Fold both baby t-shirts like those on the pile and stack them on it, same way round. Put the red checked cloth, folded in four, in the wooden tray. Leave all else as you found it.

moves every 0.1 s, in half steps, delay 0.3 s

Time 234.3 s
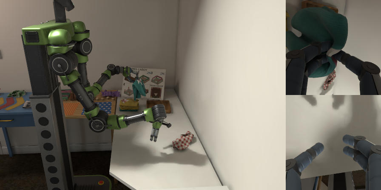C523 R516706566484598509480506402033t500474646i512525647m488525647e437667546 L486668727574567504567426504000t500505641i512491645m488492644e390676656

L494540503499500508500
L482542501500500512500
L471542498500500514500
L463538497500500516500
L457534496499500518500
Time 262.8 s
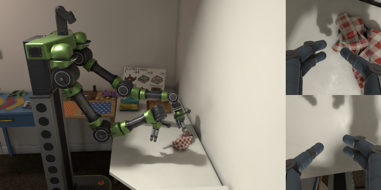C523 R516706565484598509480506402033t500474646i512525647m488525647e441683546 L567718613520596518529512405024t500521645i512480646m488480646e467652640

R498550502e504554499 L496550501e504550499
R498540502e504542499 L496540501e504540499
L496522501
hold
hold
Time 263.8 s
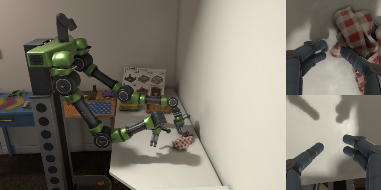C523 R516716566484598509480506402033t500474646i512525647m488525647e441693546 L567728613520596518529512405024t500521645i512480646m488480646e467662640

L498506502
L499508504
L499508504
hold
Lt500501501
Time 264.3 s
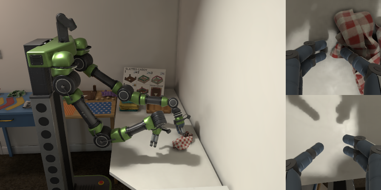C523 R516716565484598509480506402033t500474646i512525647m488525647e441693546 L567729613520596518529511405024t500521645i512480646m488480646e467662640

hold
L496504503
L496506503t500496499i500504499m500503499
Lt500491497i500508498m500507498
Lt500488495i500511497m500510497
Lm500509498
Lt500489496i500510497m500510497
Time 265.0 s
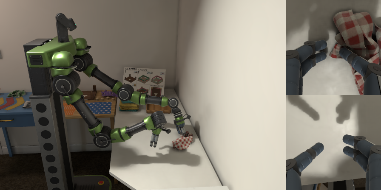C523 R516716565484598509480506402033t500474646i512525647m488525647e441693546 L568729613520596517529511405020t500518644i512481646m488481646e468661640

L498500500t500494499i500505499m500506499
L498502500t500498501i500502500m500503500
Lt500502502i500499501m500500501
L498504502t500504503i500498502m500499502
Lt500505503i500497502m500498502
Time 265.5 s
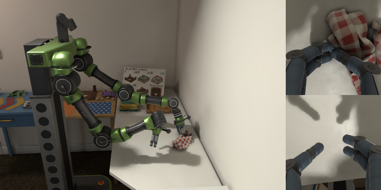C523 R516716566484598509480506402033t500474646i512525647m488525647e441693546 L568730614520596518529511405000t500505640i512493643m488492643e468661640

Lt500505503i500497502
Lm500497502
L498504500t500504502i500497501m500496502
Lt500505502m500496503
hold
L498504500t500504502m500496502
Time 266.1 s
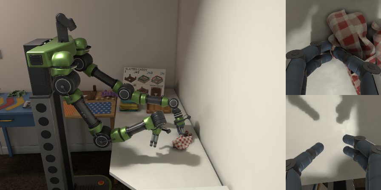C523 R516716565484598509480506402033t500474646i512525647m488525647e441693546 L568730613520596518529511405001t500509643i512490646m488492644e468660639

L498506500t500499500i500503499m500499501
L498506500t500494498i500506498m500503499
Lt500492497i500508497m500505498
Lt500490495i500509496m500508497
L498504500t500489495i500510496m500510497
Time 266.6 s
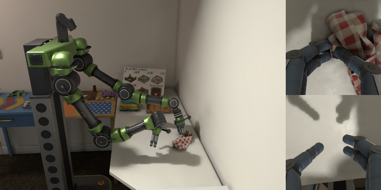C523 R516716565484598509480506402033t500474646i512525647m488525647e441693546 L568730613520596518529511405004t500510644i512488646m488490645e469659639

Lt500486492i500512495m500513495
L498504498t500482489i500515493m500517493
Lt500482489i500514493
Li500514493
hold
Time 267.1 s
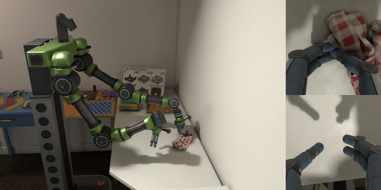C523 R516716566484598509480506402033t500474646i512525647m488525647e441693546 L568730613520596518529512405000t500504641i512496643m488492644e469658639

Lm500517492
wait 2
L494494503498500498500
L492490503
L488482504495498497500
L486472504493498495500t500487493i500509496m500513495
L483464506491498495500t500492496i500505498m500508497
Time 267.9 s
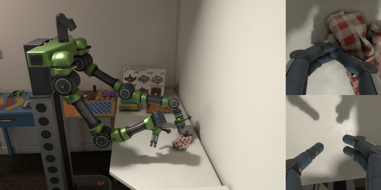C523 R516716565484598509480506402033t500474646i512525647m488525647e441693546 L568730613520596518529511405000t500503641i512497643m488493644e469658639

L481458507491498495500t500496499i500501500m500505499
L481456507491496493500i500502499
L479454505491494493500t500495498m500506498
L479454505493494491500i500504499
L479452505493492491500t500494498
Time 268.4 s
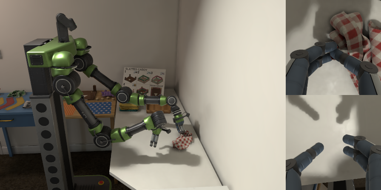C523 R516716565484598509480506402033t500474646i512525647m488525647e441693546 L566725613522597514530506405000t500503641i512497644m488493644e464667641

L477452505493492491500
L479452505493492491500
L478454503493492493500t500494497i500505498m500507497
L478458503493492493500m500508497
L480460503493492493500
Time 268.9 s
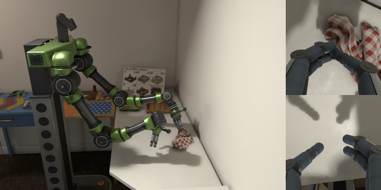C523 R516716565484598509480506402033t500474646i512525647m488525647e441693546 L563716614528596509535499406000t500503642i512496644m488493645e457675643

L480466503493494493500
L484470504495494495500t500493497
L486476504495496497500
L490482503497496496500
Li500505498
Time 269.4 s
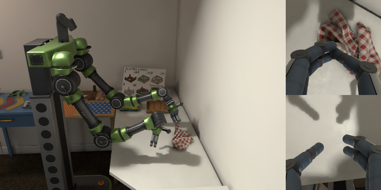C523 R516716565484598509480506402033t500474646i512525647m488525647e441693546 L559707615532594506539492408000t500503642i512497644m488493645e452679644

hold
hold
hold
R498494500 L498496500
R498484500e504486499 L498486500e504484499
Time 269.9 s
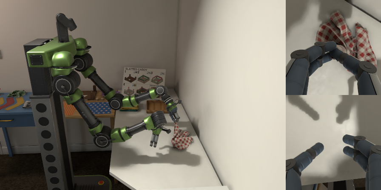C523 R516716565484598509480506402033t500474646i512525647m488525647e441693546 L557704615534594505541490410000t500503643i512496645m488493645e450681645

R498470500e504470499 L498470500e504468499
R498452500e504454499 L498452500e504452499
R498438500e506444499 L496436501e506442499
R498434502e506442499 L496434501e506438499
R498434502e506440501 L498434500e506438499
R498440502e504442499 L498440500e506440499
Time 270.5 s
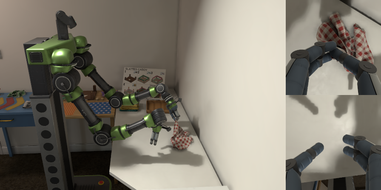C523 R516711565484598509480506402033t500474646i512525647m488525647e441689546 L557699615534594505541490410000t500503643i512496645m488493645e451678645

R498442500e504442499 L498442500e504440499
R498442500e504442499 L498440502e504440499
R498444500e502442500 L498442502e504440499
R498444500e502442500 L498442502e504440499
R498442500e502442500 L498442500e504440499
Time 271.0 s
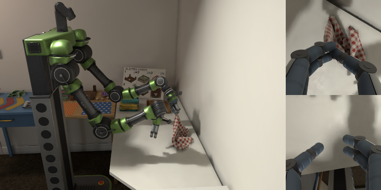C523 R516699566484598509480506402033t500474646i512525647m488525647e441678546 L557687615534594505541490410000t500503643i512496645m488493645e451666645

R498442500e502442500 L498442500e504440499
R498448500e500444500 L498448500e502442500
R496462501e498450500 L498462500e500450500
hold
hold
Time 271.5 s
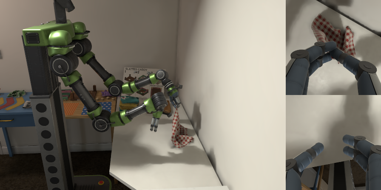C523 R516687565484598509480506402033t500474646i512525647m488525647e441666546 L557675615534594505541490410000t500503643i512496645m488493645e451654645

R498496502
hold
hold
hold
hold
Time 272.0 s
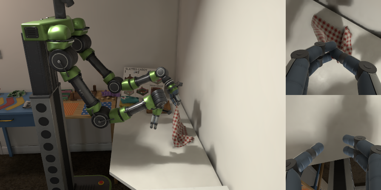C523 R516684565484598509480506402033t500474646i512525647m488525647e440660546 L558672615534594505541490410000t500503643i512496645m488493645e450648645

hold
L490488501500500498500
L486476502499498496500
L480464503497496492500
L476456503497496490500
L472450502496494488500
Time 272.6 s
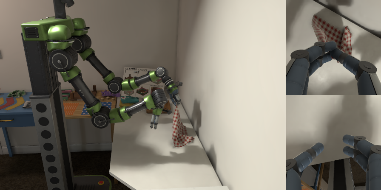C523 R516684566484598509480506402033t500474646i512525647m488525647e440660546 L557671615535594505541490410000t500503643i512496645m488493645e450649645

L468444503496494486500
L464440503494492487500
L462434503494492485500
L460432504494492485500
L458428504494492485500
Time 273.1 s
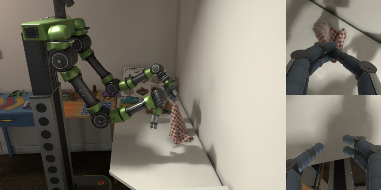C523 R516684566484598509480506402033t500474646i512525647m488525647e441660546 L552662615541591504544484411000t500503643i512496645m488493645e446652645

L456428506494492483500
L456426504494492483500
L454426504495492482500
L454426506495492482500
L454426506495492482500
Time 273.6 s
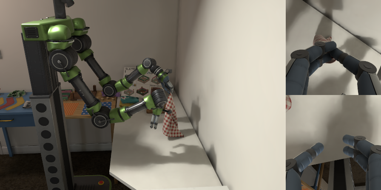C523 R516684566484598509480506402033t500474646i512525647m488525647e441660546 L545648616551586503546475415000t500503642i512496645m488493645e441655645

L454428506494492483500
L456430506494492485500
L457432508496492484500
L459436508496494484500
L461440508496494486500
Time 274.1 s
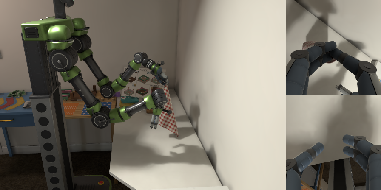C523 R516684566484598509480506402033t500474646i512525647m488525647e441660546 L536633617561579503547466418000t500503642i512496645m488493645e437658645

L465446507496494486500
L469450506496494488500
L473458506497496490500
L475464506497496492500
L482476505
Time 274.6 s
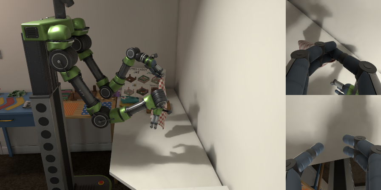C523 R516684566484598509480506402033t500474646i512525647m488525647e441660546 L529621618569573503547459422000t500503642i512496645m488493645e435659644

hold
hold
hold
hold
hold
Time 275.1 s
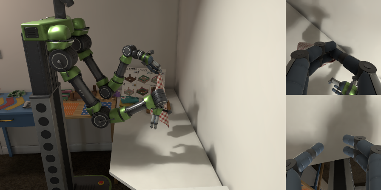C523 R516684566484598509480506402033t500474646i512525647m488525647e441660546 L526616619571570504547456423000t500503642i512496645m488493645e435658643

hold
hold
hold
hold
hold
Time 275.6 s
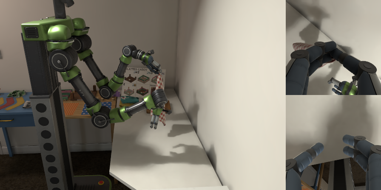C523 R516684566484598509480506402033t500474646i512525647m488525647e441660546 L526616619571570504547456423000t500503642i512496645m488493645e435658643

hold
hold
hold
hold
hold
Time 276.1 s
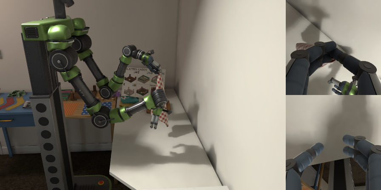C523 R516684566484598509480506402033t500474646i512525647m488525647e441660546 L526616619571570504547456423000t500503642i512496645m488493645e435658643

hold
hold
hold
hold
hold
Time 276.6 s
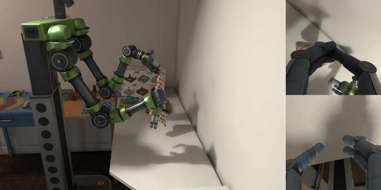C523 R516684566484598509480506402033t500474646i512525647m488525647e441660546 L526616619571570504547456423000t500503642i512496645m488493645e435658643

hold
hold
hold
hold
hold
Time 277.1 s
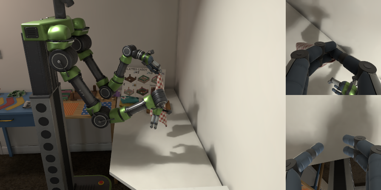C523 R516684566484598509480506402033t500474646i512525647m488525647e441660546 L526616619571570504547456423000t500503642i512496645m488493645e435658643

hold
hold
hold
hold
hold
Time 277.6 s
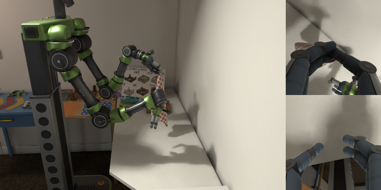C523 R516684566484598509480506402033t500474646i512525647m488525647e441660546 L526616619571570504547456423000t500503642i512496645m488493645e435658643

hold
hold
hold
hold
hold
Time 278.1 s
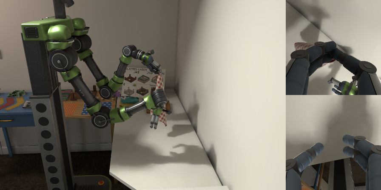C523 R516684566484598509480506402033t500474646i512525647m488525647e441660546 L526616619571570504547456423000t500503642i512496645m488493645e435658643

hold
hold
hold
hold
hold
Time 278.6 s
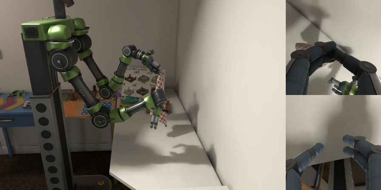C523 R516684566484598509480506402033t500474646i512525647m488525647e441660546 L526616619571570504547456423000t500503642i512496645m488493645e435658643

hold
hold
hold
hold
hold
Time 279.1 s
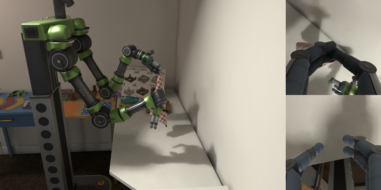C523 R516684566484598509480506402033t500474646i512525647m488525647e441660546 L526616619571570504547456423000t500503642i512496645m488493645e435658643

hold
hold
hold
hold
hold
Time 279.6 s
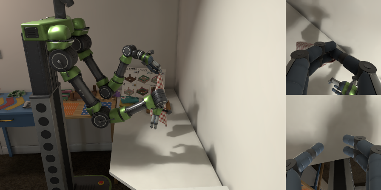C523 R516684566484598509480506402033t500474646i512525647m488525647e441660546 L526616619571570504547456423000t500503642i512496645m488493645e435658643

hold
hold
hold
hold
hold
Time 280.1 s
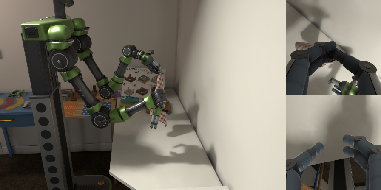C523 R516684566484598509480506402033t500474646i512525647m488525647e441660546 L526616619571570504547456423000t500503642i512496645m488493645e435658643

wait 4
R498508502496500501500
R497516505492502499500
R495524509486502500500
R493526509484502500500
R491526509482502499500
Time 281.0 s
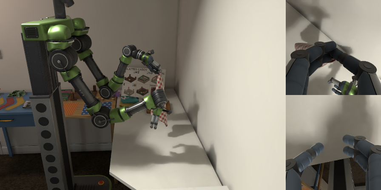C523 R516684566484598508480505402033t500474646i512525647m488525647e441660546 L526616619571570504547456423000t500503642i512496645m488493645e435658643

R491526509482502499500
R489526508480502499500
R489526508478500499500
R487526506475500497500
R485524506475500495500
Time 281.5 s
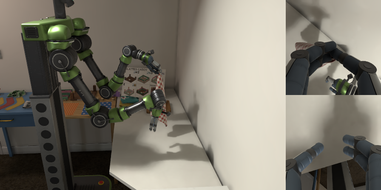C523 R515690567484599497478494403033t500474646i512525647m488525647e439661548 L526616619571570504547456423000t500503642i512496645m488493645e435658643

R484524504475500495500
R482522503473498496500
R482522501471498494500
R480520501471496494500
R480518501469496492500
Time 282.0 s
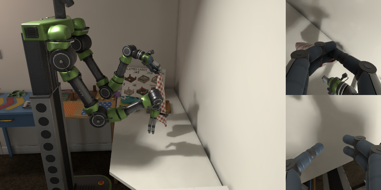C523 R513695568486597481478478405033t500474646i512525647m488525647e435663551 L526616619571570504547456423000t500503642i512496645m488493645e435658643

R480516499469494492500
R478516499466492491500
R479512497466492491500
R479510497466490489500
R479508495464490489500
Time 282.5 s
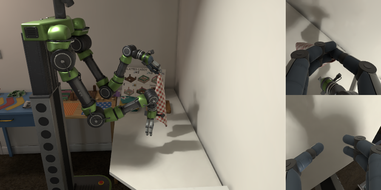C523 R510699567491591460479459411033t500474646i512525647m488525647e430665554 L526616619571570504547456423000t500503642i512496645m488493645e435658643

R479506497464488487500
R479504497464486487500
R482500499464484487500
R482498499464484485500
R484496500464482485500
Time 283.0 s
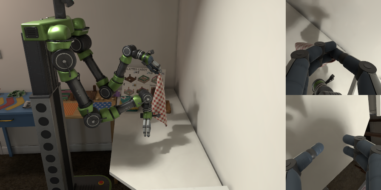C523 R506701566501579439481440422033t500474646i512525647m488525647e424667557 L526616619571570504547456423000t500503642i512496645m488493645e435658643

R486494502461480483500t500501500i500499500m500499500
R487492506461480483500
R489490510461478483500
R490488514463476483500
R490486516463474483500
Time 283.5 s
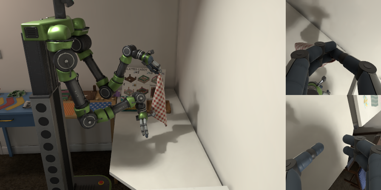C523 R503700565517560422483424438033t500474646i512524647m488524647e416668557 L526616619571570504547456423000t500503642i512496645m488493645e435658643

R491486520463474481500
R491484523463474481500
R494482529465472481500
R495482533465472481500
R495482537465470481500
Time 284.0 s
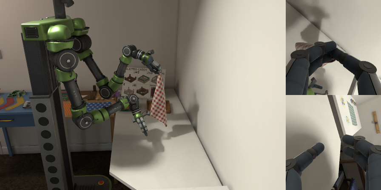C523 R502698568537535414481412456032t500475646i512524647m488524647e410670556 L526616619571570504547456423000t500503642i512496645m488493645e435658643

R494482541465470481500
R494484545467470480500
R495484549467470480500
R495484553467468480500
R494484557467468482500
